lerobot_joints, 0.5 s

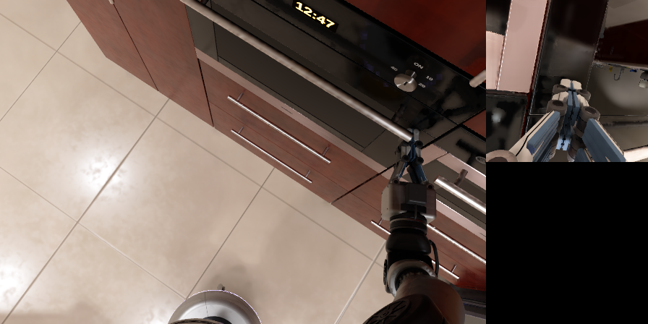R joints 22 59 105 -51 -67 13, 673 -63 1223, 89 42 -21, -43 91 0, 0. Torso joints 345. Camera 312 82 2083, 17 11 -98, 56 -83 0
{"j1.pos": 22.2, "j2.pos": 59.1, "j3.pos": 104.6, "j4.pos": -51.2, "j5.pos": -67.3, "j6.pos": 13.1, "grip.pos": 0, "t1.pos": 344.9}

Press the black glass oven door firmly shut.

{"j1.pos": 27.3, "j2.pos": 55.6, "j3.pos": 120.2, "j4.pos": -53.3, "j5.pos": -75.6, "j6.pos": 3.5, "grip.pos": 35, "t1.pos": 344.9}
